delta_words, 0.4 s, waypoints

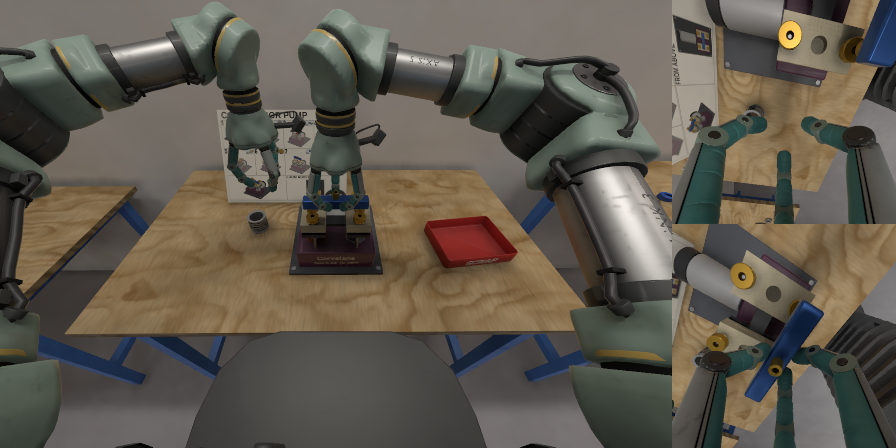R 0 295 353, 0 100 0, 1 0 -100, 24, tips 0 -25 147, 14 10 144, -14 10 144. L -159 290 426, 0 100 0, 66 0 -75, 45, tips 0 31 147, 27 -15 146, -27 -15 146. Base. Head 0 45. Camera 525, 0 71 70, 100 0 0

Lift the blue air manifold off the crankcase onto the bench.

R down 80 near 70 cw 1 close 15t500513495i501492499m499492499 L right 75 down 15 away 10 tipaway 0 open 1t500499499i500500500m500500500 B500500500 E501499
